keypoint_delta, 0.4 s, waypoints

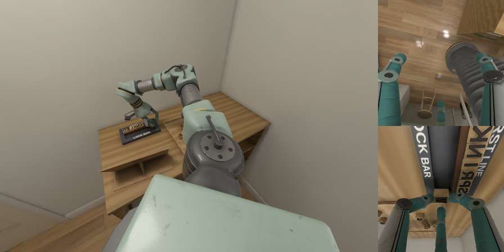R -215 502 570, 29 94 17, -1 -18 98, 28, tips 0 -24 147, 21 13 147, -15 9 145. L -427 327 -130, 0 100 0, 27 0 96, 142, tips 0 82 147, 71 -41 147, -71 -41 147. Base. Head -74 43. Camera 1416, 0 68 73, 100 0 0

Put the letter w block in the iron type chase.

R501500500503497516501502487t500504499i496495498m500500500 L500500500500500500500500500 B500500500
